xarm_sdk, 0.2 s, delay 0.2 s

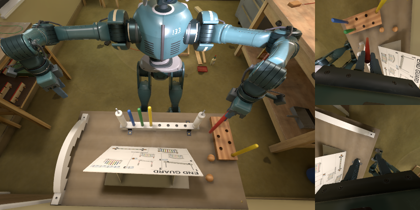R 387 -413 330, -1 0 -100, -87 -50 1, 48. L 480 257 332, 0 1 -100, 87 -50 0, 15. Base. Camera 726 -16 807, -50 0 -87, -2 100 1
right.set_servo_cartesian([387.1, -413.2, 330.2, 179.5, 0.3, -60.0])
right.set_gripper_position(371)
left.set_servo_cartesian([480.1, 257.2, 331.7, -179.8, -0.4, 60.0])
left.set_gripper_position(114)
base.move(0.0, 0.0, 0.0)

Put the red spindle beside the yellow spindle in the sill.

right.set_servo_cartesian([387.0, -413.1, 330.3, 179.6, 0.3, -60.0])
left.set_servo_cartesian([457.1, 160.6, 337.7, -180.1, -0.1, 60.0])
left.set_gripper_position(0)
base.move(-0.1, 0.0, 0.0)
